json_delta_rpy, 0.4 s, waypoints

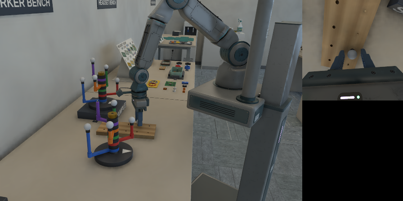R 326 372 42, -1 0 -100, 81 -59 0, 43. Base. Camera -360 1142 563, 58 -72 -37, -77 -63 3

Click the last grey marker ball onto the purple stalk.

{"arm": {"position": {"x": -0.2, "y": 0.7, "z": -0.7}, "rotation": {"roll": -0.4, "pitch": -0.2, "yaw": 0.0}, "grip": 0.02}, "base": {"forward": -0.1, "left": 0.0, "turn_left": 0.0}}
